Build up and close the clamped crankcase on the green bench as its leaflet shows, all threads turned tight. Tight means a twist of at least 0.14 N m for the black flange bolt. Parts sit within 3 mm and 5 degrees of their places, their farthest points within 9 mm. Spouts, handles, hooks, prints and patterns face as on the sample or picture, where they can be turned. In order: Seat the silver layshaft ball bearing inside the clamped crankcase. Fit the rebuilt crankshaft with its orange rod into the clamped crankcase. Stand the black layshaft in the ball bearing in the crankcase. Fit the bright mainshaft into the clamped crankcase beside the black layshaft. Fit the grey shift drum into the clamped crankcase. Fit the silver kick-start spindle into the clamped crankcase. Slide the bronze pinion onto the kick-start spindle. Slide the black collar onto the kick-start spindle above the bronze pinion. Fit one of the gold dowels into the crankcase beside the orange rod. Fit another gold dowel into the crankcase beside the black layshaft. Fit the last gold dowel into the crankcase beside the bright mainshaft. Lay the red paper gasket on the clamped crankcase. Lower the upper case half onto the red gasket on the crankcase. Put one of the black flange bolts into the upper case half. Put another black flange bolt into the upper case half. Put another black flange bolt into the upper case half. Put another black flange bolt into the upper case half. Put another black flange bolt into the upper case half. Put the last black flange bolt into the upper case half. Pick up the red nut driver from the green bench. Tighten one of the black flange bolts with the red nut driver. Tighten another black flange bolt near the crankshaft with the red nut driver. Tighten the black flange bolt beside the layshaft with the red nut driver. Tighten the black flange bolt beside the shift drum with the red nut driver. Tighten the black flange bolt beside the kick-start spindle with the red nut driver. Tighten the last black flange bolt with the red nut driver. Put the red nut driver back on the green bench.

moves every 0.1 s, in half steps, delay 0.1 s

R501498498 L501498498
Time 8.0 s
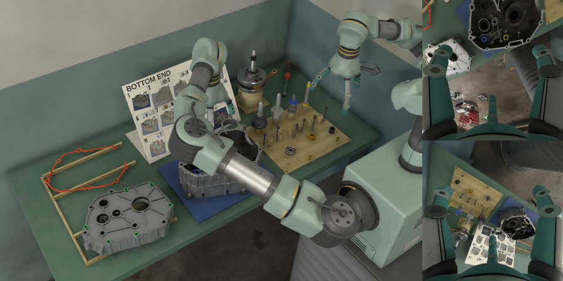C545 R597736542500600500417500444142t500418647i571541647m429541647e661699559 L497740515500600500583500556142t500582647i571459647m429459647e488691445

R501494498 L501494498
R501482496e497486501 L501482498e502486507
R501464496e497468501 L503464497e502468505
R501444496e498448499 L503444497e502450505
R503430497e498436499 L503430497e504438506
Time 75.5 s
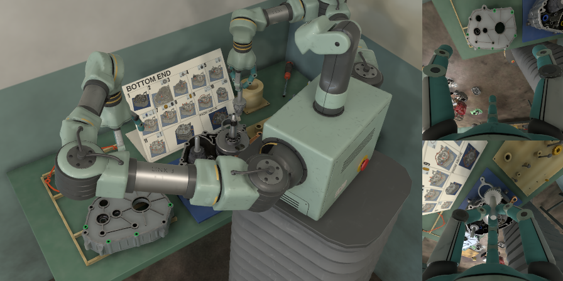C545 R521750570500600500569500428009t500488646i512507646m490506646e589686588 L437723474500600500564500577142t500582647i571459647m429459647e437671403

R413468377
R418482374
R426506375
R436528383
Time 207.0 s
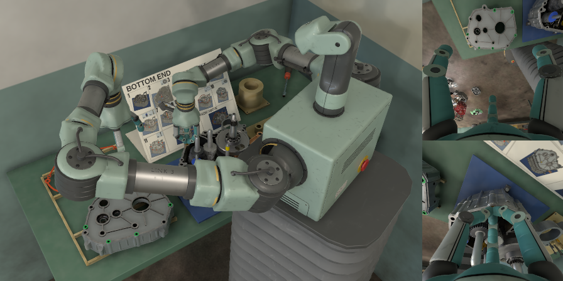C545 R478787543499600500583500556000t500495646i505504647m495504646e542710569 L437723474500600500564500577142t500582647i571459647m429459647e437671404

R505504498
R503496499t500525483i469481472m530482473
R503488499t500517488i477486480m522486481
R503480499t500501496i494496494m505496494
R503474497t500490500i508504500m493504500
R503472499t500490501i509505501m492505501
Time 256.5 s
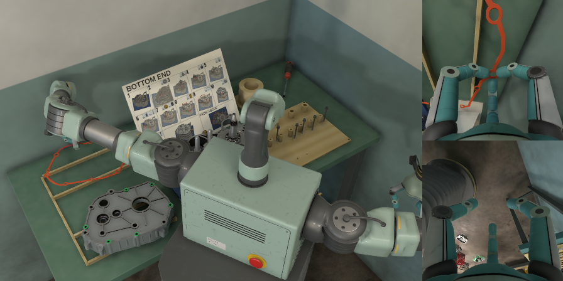C545 R641776461500600500586500449060t500462647i532519647m467519646e662713394 L375811562500600500403500525014t500516632i512492632m487493632e396724500

L501496498
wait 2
L503484497
L508468496
L522442491
L539418486
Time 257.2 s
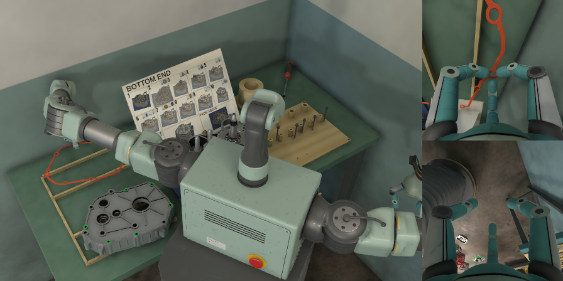C545 R641776461500600500586500449060t500462647i532519647m467519646e662713394 L376809562500600500403500525014t500516632i512492632m487493632e394724498

L563402478i497503498
L582396472
L598398470
L608404467
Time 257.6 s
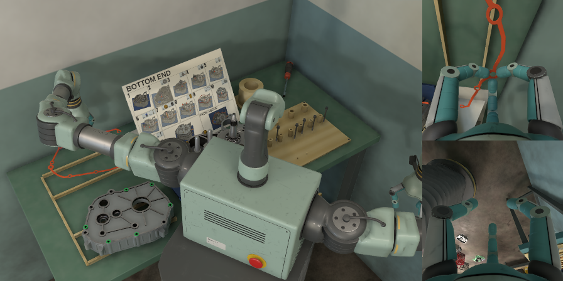C545 R641776461500600500586500449060t500462647i532519647m467519646e662713394 L386795559500600500403500525014t500516632i513493632m487493632e390725488

L615410465500502500500
L618416462
L623420462
L623426462
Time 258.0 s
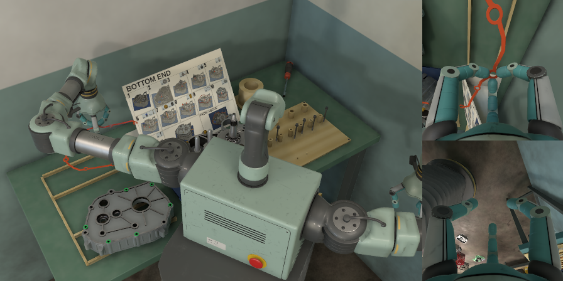C545 R641776461500600500586500449060t500462647i532519647m467519646e662713394 L401783555500600500403500526014t500516632i513493632m487493632e389724485

L626428463
L628432464500502500500
L629434466
L632438469
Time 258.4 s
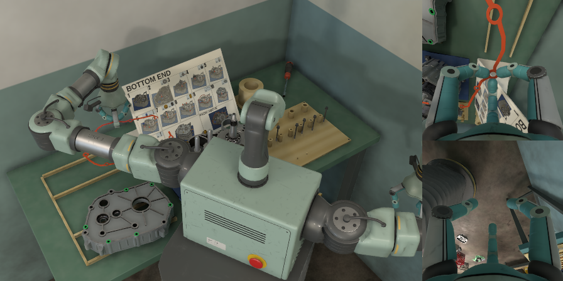C545 R641776461500600500586500449060t500462647i532519647m467519646e662713394 L423770549500600501404499526014t500516632i513493632m487493632e390722488

L634444472498502499500
L639452476
L641462481
L645474489
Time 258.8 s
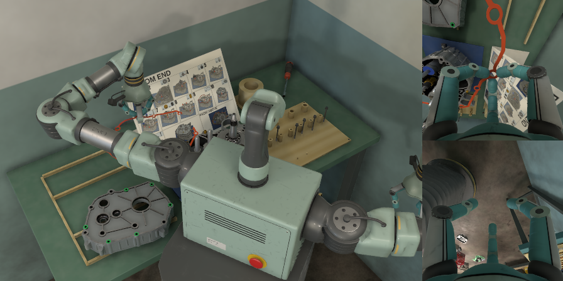C545 R641776461500600500586500449060t500462647i532519647m467519646e662713394 L442763545499600500404499527014t500516632i513493632m487493632e394720497

L645490499
L643506511501502498500
L638524525e593488602
L631538537501502498500
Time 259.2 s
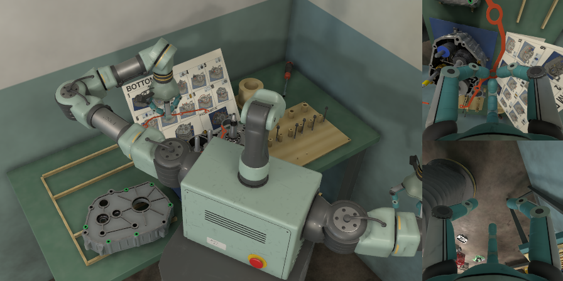C545 R641776461500600500586500449060t500462647i532519647m467519646e662713394 L467761546499600500404499528014t500516632i513493632m487493632e408716516

L621556546
L611570551
L593582549501502498500
L573588539
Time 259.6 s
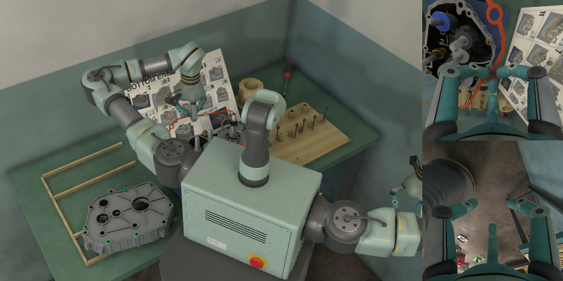C545 R641776461500600500586500449060t500462647i532519647m467519646e662713394 L486770553499600500404499528014t500516632i513493632m487493632e422718529

L544576525i498503498m502503498
L521558512
L507534505
L500518500
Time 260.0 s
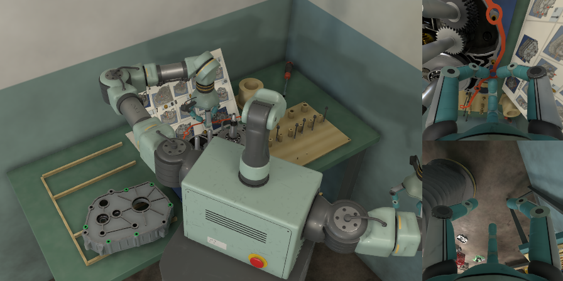C545 R641776461500600500586500449060t500462647i532519647m467519646e662713394 L493781558500600500404500529014t500516632i512493632m487493632e427723533

hold
hold
hold
L499498497
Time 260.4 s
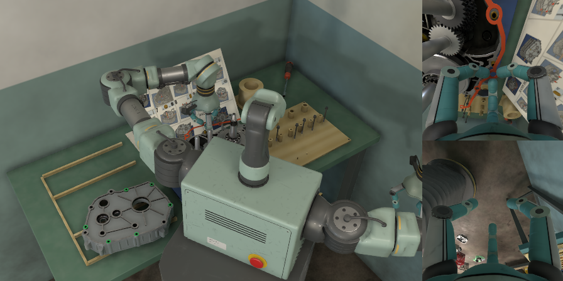C545 R641776461500600500586500449060t500462647i532519647m467519646e662713394 L494783558500600500404500529014t500516632i512493632m487493632e428724533

hold
hold
hold
hold
L496500499
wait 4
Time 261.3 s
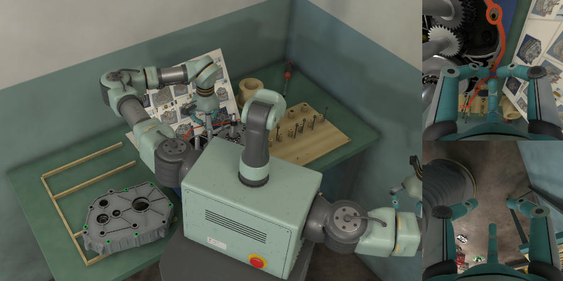C545 R641776461500600500586500449060t500462647i532519647m467519646e662713394 L493784558500600500404500529014t500516632i512493632m487493632e427724532

L499504497499500502500
L499512497
L499522497
L499526497499500502500
L498524499499500502500
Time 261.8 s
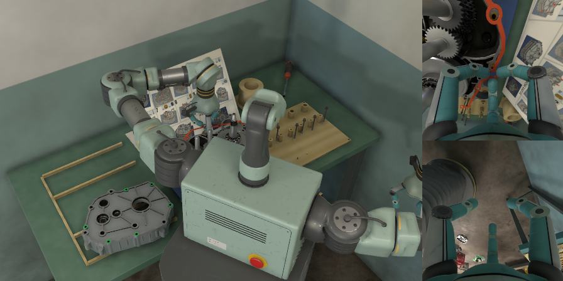C545 R641776461500600500586500449060t500462647i532519647m467519646e662713394 L493786558499600500404499529014t500516632i512493632m487493632e428725533

L498520499
L499514497
L499508497
hold
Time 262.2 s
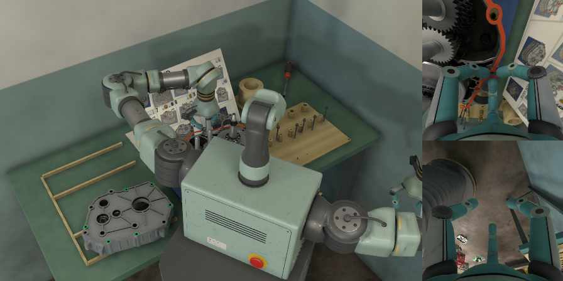C545 R641776461500600500586500449060t500462647i532519647m467519646e662713394 L493790558498600500404498529014t500516632i512493632m487493632e428727533

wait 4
L501500498
L501504498
L501508498
L500510500
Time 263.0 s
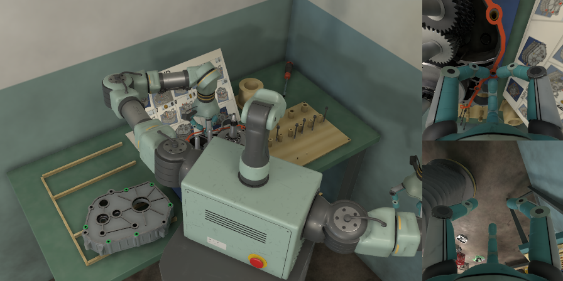C545 R641776461500600500586500449060t500462647i532519647m467519646e662713394 L493790558498600500404498529014t500516632i512493632m487493632e428727533

L500510500
L498510499
L499506497
hold
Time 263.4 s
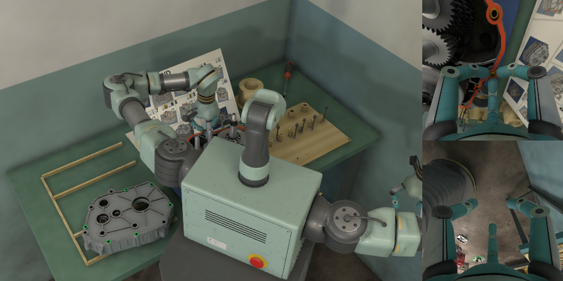C545 R641776461500600500586500449060t500462647i532519647m467519646e662713394 L493792558498600500404498529014t500516632i512493632m487493632e429728533

hold
hold
Lt500499499i499502499m501502499
Li500501500m500501500
Lt500501500i501500500m499500500
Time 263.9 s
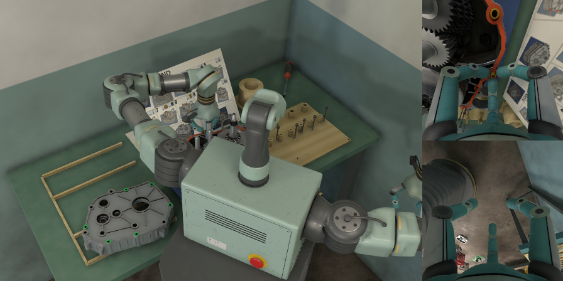C545 R641776461500600500586500449060t500462647i532519647m467519646e662713394 L493793558498600500404498529014t500517632i512493632m487493632e429728533

Lt500502500i502499500m498499500
Lt500504500i503498500m497498500
Lt500506500i506496500m495496500
Lt500504500m495497500
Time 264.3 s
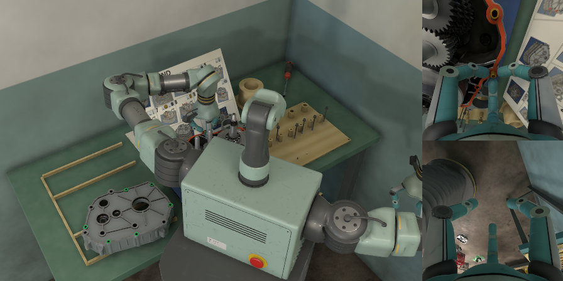C545 R641776461500600500586500449060t500462647i532519647m467519646e662713394 L493793558498600500404498529018t500519632i514492632m485492632e429728533

hold
Lm498499500
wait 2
L499492497
L499486497501500498500
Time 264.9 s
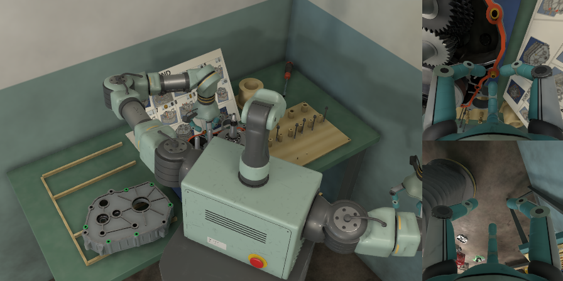C545 R641776461500600500586500449060t500462647i532519647m467519646e662713394 L493793558498600500404498529029t500523632i519489632m480489632e429728533

L499476497
L497472497
L497472497501500498500
L499476497
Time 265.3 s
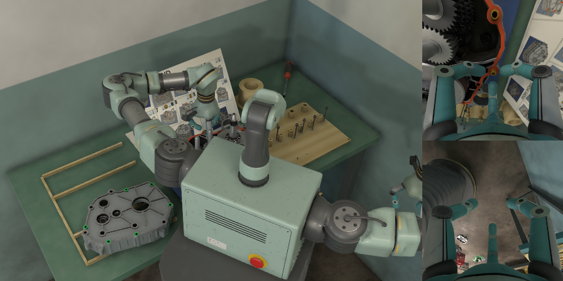C545 R641776461500600500586500449060t500462647i532519647m467519646e662713394 L493790558499600500404499529029t500523632i519489632m480489632e428727533

L498482499
hold
hold
hold
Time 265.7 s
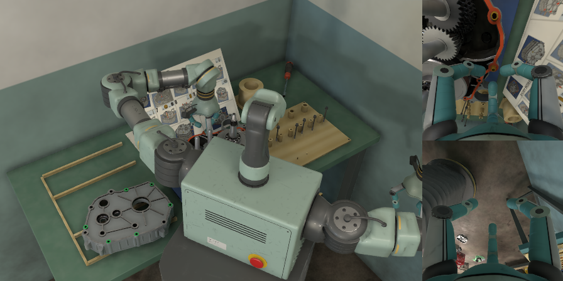C545 R641776461500600500586500449060t500462647i532519647m467519646e662713394 L493787557500600500404500529029t500523632i519489632m480489632e428726532

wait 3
L499486497
L499474497
L496446501
L492422504
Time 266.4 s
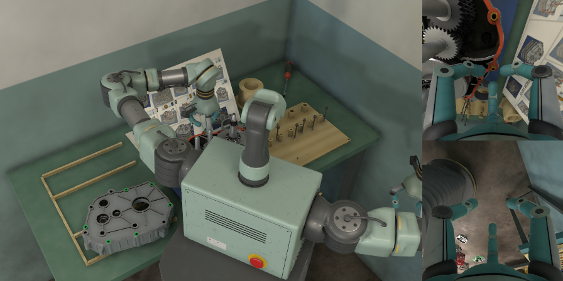C545 R641776461500600500586500449060t500462647i532519647m467519646e662713394 L493786557500600500404500529029t500523632i519489632m480489632e427725532

L487396508
L482380508
L478370509e496432494
L475368506
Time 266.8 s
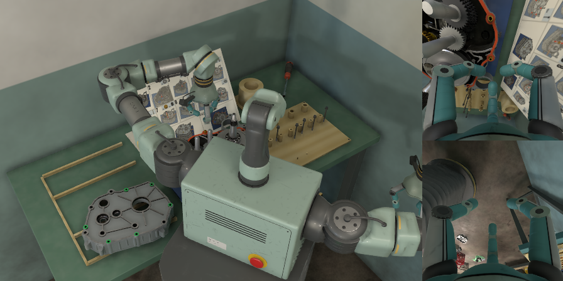C545 R641776461500600500586500449060t500462647i532519647m467519646e662713394 L492772559500600500404500529029t500523632i519489632m480489632e427719532

L470378495
L468394484
L470420476
L479446475
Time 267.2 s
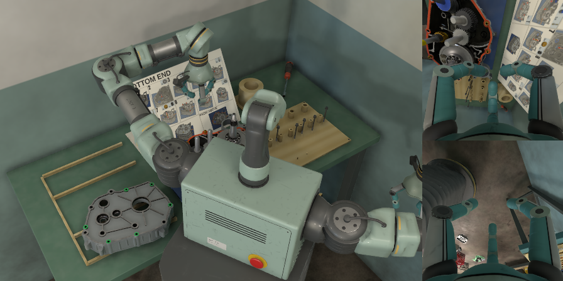C545 R641776461500600500586500449060t500462647i532519647m467519646e662714394 L487752559500600500404500529029t500523632i519489632m480489632e424708529

L487470483
hold
L498494495
hold
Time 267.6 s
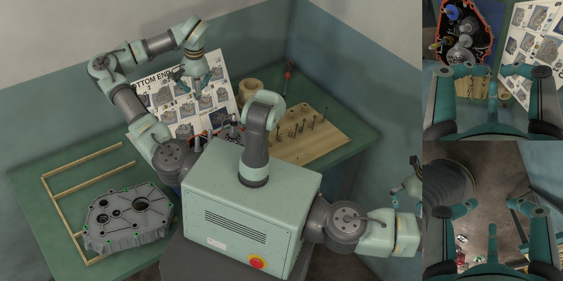C545 R641776461500600500586500449060t500462647i532519647m467519646e662713394 L485747556500600500404500529029t500523632i519489632m480489632e423706528

hold
Lt500502503i502499503m498498503
Lt500514511i513492511m487492511
Lt500536516i532482516m469481516
Lt500550511i544475511m456475511
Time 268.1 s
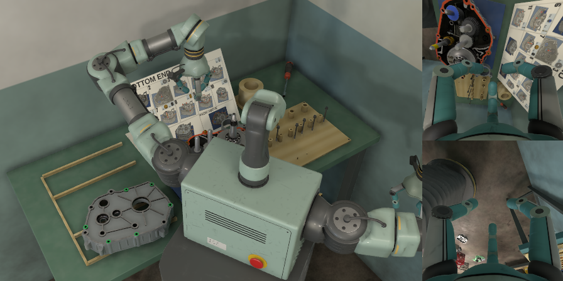C545 R641776461500600500586500449060t500462647i532519647m467519646e662714394 L485747556500600500404500529046t500531640i527485640m473485640e423706528

Li538478503m462478503
Lt500525498m477487498
hold
Li503498499
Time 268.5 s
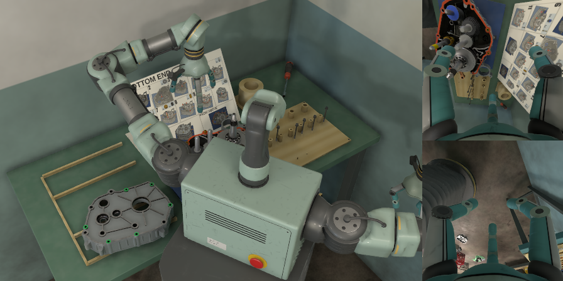C545 R641776461500600500586500449060t500462647i532519647m467519646e662714394 L485747556500600500404500529142t500579648i569460647m431460647e423706528

hold
B500499502
B500498509
B501496520
B502494531
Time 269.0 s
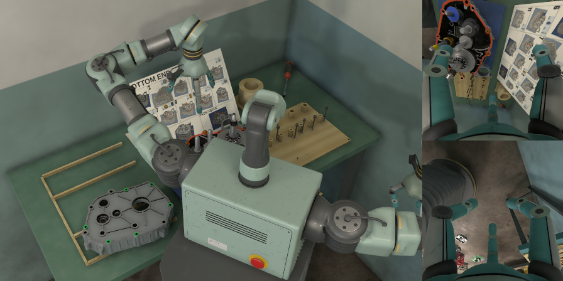C545 R641776463500600500587500451060t500462647i532519647m467519646e663714395 L483747555500600500404500527142t500582647i571459647m429459647e422706527

B503491542
B503489551
B503488559
B504486566
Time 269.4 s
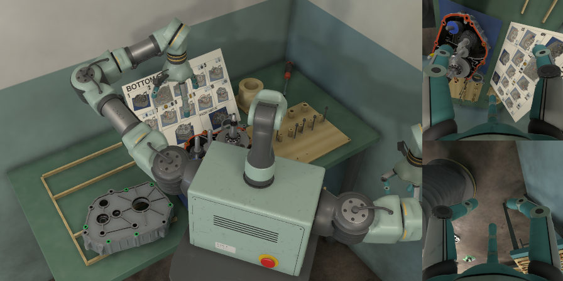C545 R639776478500600500593500463060t500462647i532519647m467519646e669714411 L470747549500600500401500515142t500582647i571459647m429459647e414706515

B504485572
B505484577
B505484581
B505483583
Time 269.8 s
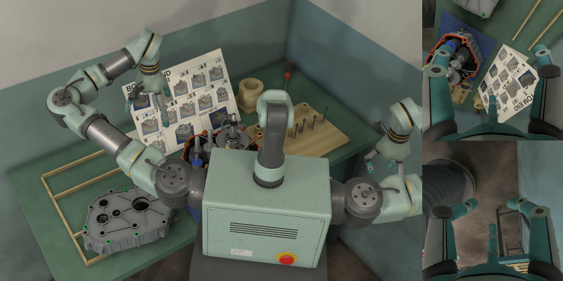C545 R629776504500600500599500486060t500462647i532519647m467519646e674713450 L448747532500600500400500490142t500582647i571459647m429459647e401706483

B505483583
B505483581
B505484579
B505484575
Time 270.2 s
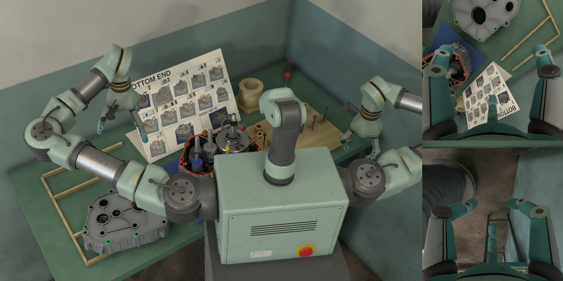C545 R616776524500600500600500507060t500462647i532519647m467519646e672713477 L433747514500600500405500470142t500582647i571459647m429459647e398706460

B504485569
B504487562
B503489555
B503491546
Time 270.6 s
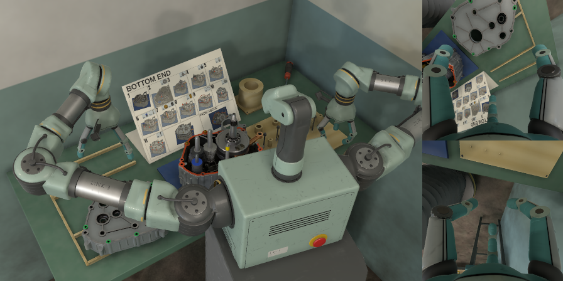C545 R600776541500600500596500527060t500462647i532519647m467519646e664713506 L423747495500600500412500452142t500582647i571459647m429459647e399706433

B502493536
B501495526
B500496515
hold
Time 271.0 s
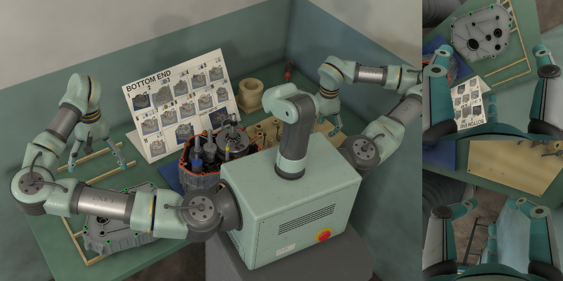C545 R590776547500600500593500536060t500462647i532519647m467519646e656713521 L419747484500600500418500443142t500582647i571459647m429459647e401706419

hold
hold
hold
R489494494500498500500 L496508492503510499500
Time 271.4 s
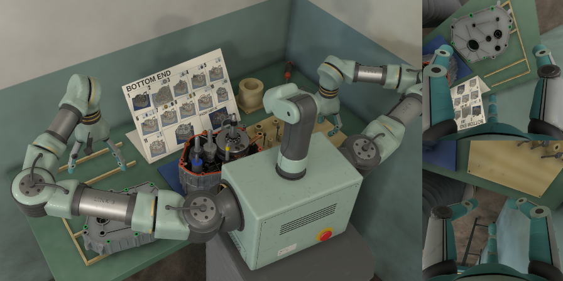C545 R590776547500600500593500536060t500462647i532519647m467519646e656714522 L419747484500600500418500443142t500582647i571459647m429459647e402706418

R477490487499496502500t500499500i501501500 L494518483503522497500
R450484473501492504500 L486540469506544496500
R426476463501488504500t500499500i502501500m499501500 L477558458508564495500
R401470451502486507500 L470576449512580496500
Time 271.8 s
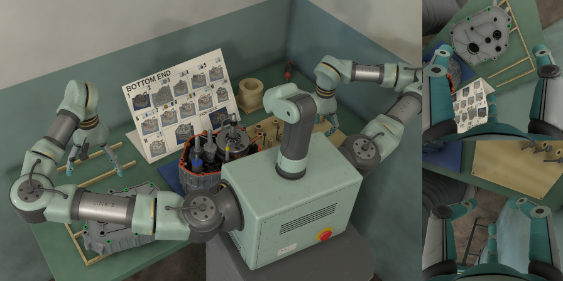C545 R586775546499600500592501538061t500461647i533520647m467519646e655713524 L418750482501600501411502455142t500582647i571459647m429459647e402708415

R386466446502484507500t500499500m498501500 L465584445514588497500
R379464441501482509500 L467588443516592497500
R376464438501480509500t500498500i501501500 L469590444515592499500
R377468434499480508500e388470563 L473592445517592500500
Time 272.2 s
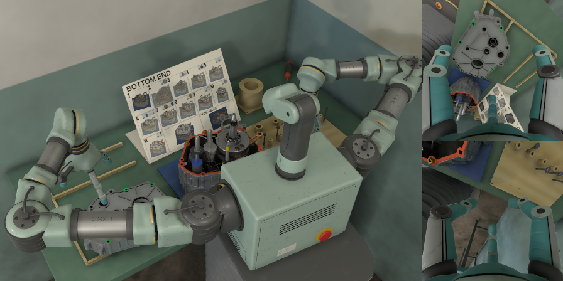C545 R568770537495600501588504546064t500460647i534520647m465520646e643709533 L413764474506600507400506500142t500582647i571459647m429459647e401715402

R379472430501480509500t500498500i502501500m498501500 L475592446518592502500
R381476425501480509500 L477594447520594503500
R384480422501480509500 L479594446519594505500
R388486415501480509500t500499500 L479594446521592506500
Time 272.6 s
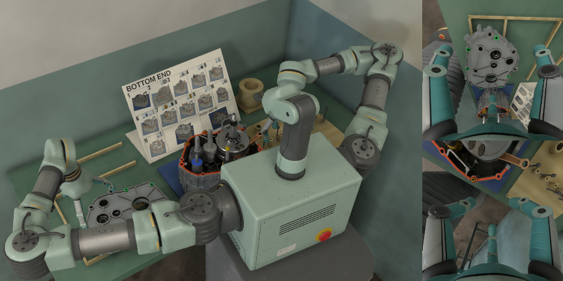C545 R547766525491600501582507557068t500458647i536521647m464521646e620704544 L408781465511599513416502554142t500582647i571459647m429459647e405721386

R390494411500480511500t500498500i502501500m499501500 L481594448523590508500
R392504410502480511500 L482592451523586508500
R392514410503480510500t500498500m498501500 L482588455521578508500
R390524417503480510500 L488574468515554505500
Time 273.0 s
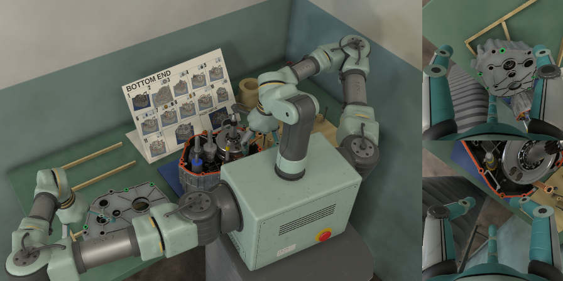C545 R531765513487599501576510564070t500457647i537522647m463521646e603703548 L405794458515597518446493584142t500582647i571459647m429459647e407722380

R388534423503480510500i502501500m498501500 L495556479
R386544433503480510500t500499500 L501532492
R387550437503480510500t500498500m498501500 L503514497501504503500
R384556443503480510500
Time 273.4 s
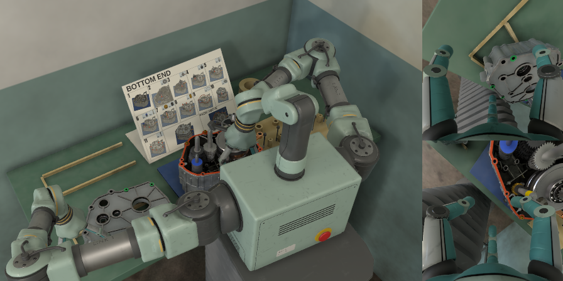C545 R513771502482598501568512572073t500456647i539522647m461522646e578706548 L404803455517597520462488591142t500582647i571459647m429459647e408723377

R385560448503480510500i501501500
R386564452505480510500t500499500
R389568455505482510500t500499500i502501500m499501500
R392576458505482510500t500499500
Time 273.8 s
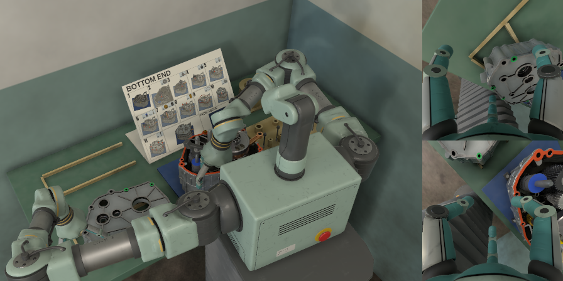C545 R492782493478597500558513580076t500454647i540523647m460523646e554715543 L404803455516597520462487592142t500582647i571459647m429459647e408723377

R397582461505484510500
R414588467504486508500
R436588472504488506500
R462574482
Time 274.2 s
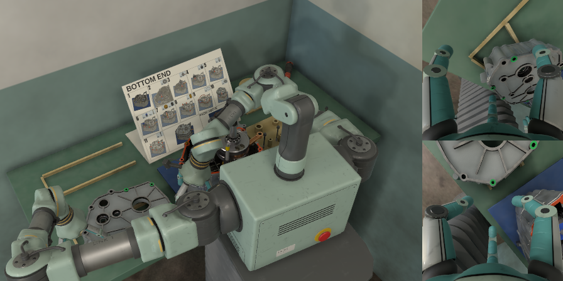C545 R478794488474597500552514585078t500453647i541524647m460523646e543722538 L404803455516597520462487592142t500582647i571459647m429459647e408723377

R483556489
R495534496
R503516499499500502500
hold
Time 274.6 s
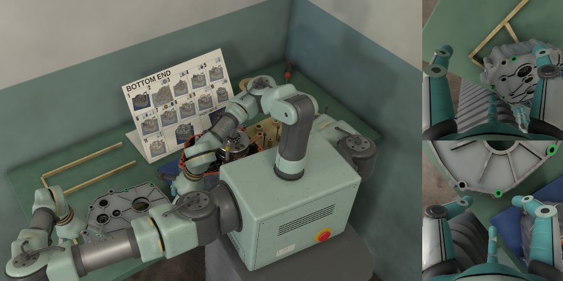C545 R475803486473596501549513586078t500453647i541524647m460524646e539730534 L404803455516597520462487592142t500582647i571459647m429459647e408723377

hold
R503498499
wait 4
R504498501 L504496501
hold
hold
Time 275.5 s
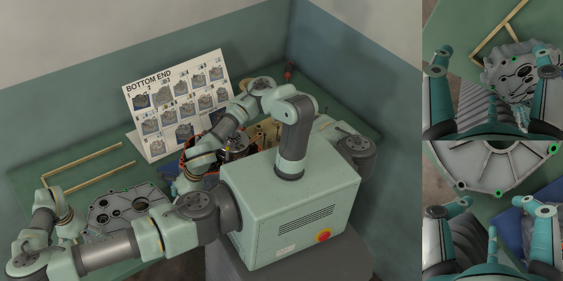C545 R475804486473596500550514586078t500453647i541524647m460524646e539731535 L404803455516597520462487592142t500582647i571459647m429459647e408723378

hold
hold
R503508499 L503506499
R503520499 L504520499
R503538499 L504538499
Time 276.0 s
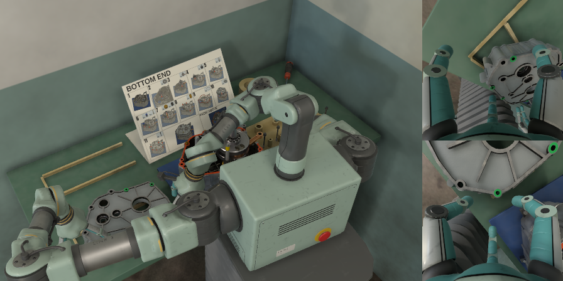C545 R475804486473596500550514586078t500453647i541524647m460524646e540731535 L404803455516597520462487592142t500582647i571459647m429459647e408723378

R501552498 L504552499
R497556497 L506556500
R493550495 L512550502
R487532495 L518534504
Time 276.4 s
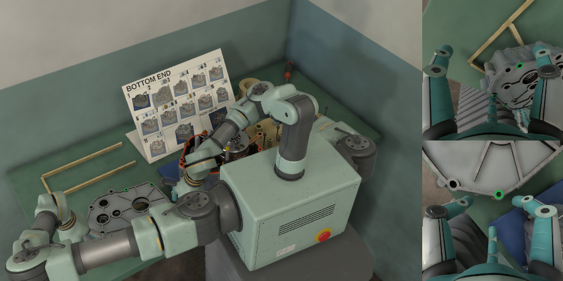C545 R475811486473596500550514586078t500453647i541524647m460524646e539736534 L404811455516597520462487592142t500582647i571459647m428458646e407724380

R484518492 L521516506m501502501
R480504491 L525504507m502503501
R478500490 L526498510
R477498492 L528496510m501503501
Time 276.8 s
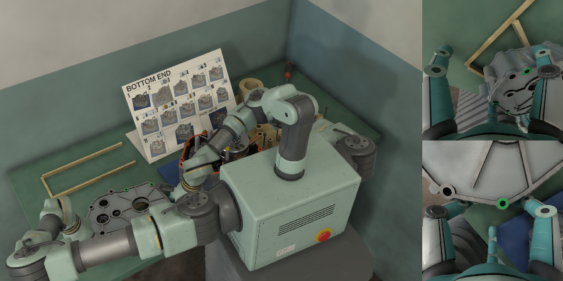C545 R472816485473596500550514586078t500453647i541524647m460524646e537739532 L407815456516597520462487592142t500582647i571459647m429457646e406725382

R473496492t500497501 L532496512t500499500m500503501
R470496494t500494501 L536496513
R469496493t500491501 L538496512t500495502m499504501
Rt500488501i502495500 Lt500492503m499504500
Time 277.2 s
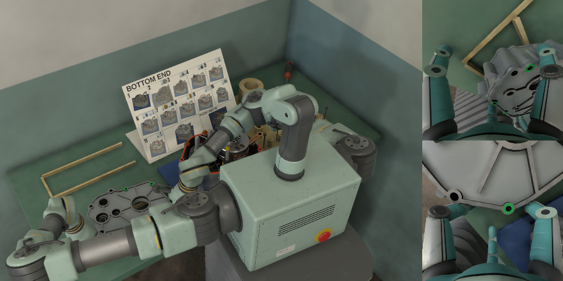C545 R470816484474596500549514586074t500461646i538529646m460524646e536739530 L408815457515597520458488590142t500588644i571459647m430458647e406725383

Rt500486501i504492500 L536494507t500489505
Rt500484501i505490500 Lt500486506m498505500
R479496494t500482502i506489500 Lt500484507
Rt500480502i506488500 Lt500481508m496506500
